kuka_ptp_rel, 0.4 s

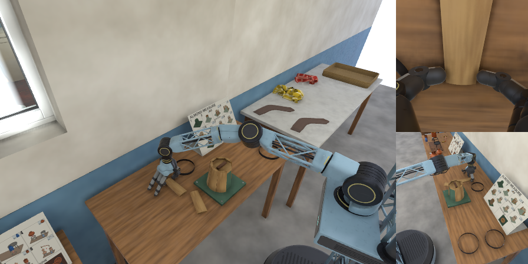R joints 10 84 52 43 -57 69 -49, 972 94 7, 0 -1 -100, 28 96 0, 45, tips 0 -36 159, 30 119 161, 0 32 160, -30 122 160. Torso joints 558. Base. Camera 339 910 1130, 38 -71 -59, -88 -48 2

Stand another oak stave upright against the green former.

PTP_REL {A1 0.06, A2 -0.47, A3 0.00, A4 0.25, A5 0.21, A6 0.24, A7 0.07}
GRIP(26.1)
SET_thumb({thumb_x 0.0, thumb_y 3.9, thumb_z -2.5})
SET_index({index_x 0.0, index_y -9.3, index_z 5.5})
SET_middle({middle_x 0.0, middle_y -4.7, middle_z -1.7})
SET_ring({ring_x 0.0, ring_y -2.6, ring_z 2.0})
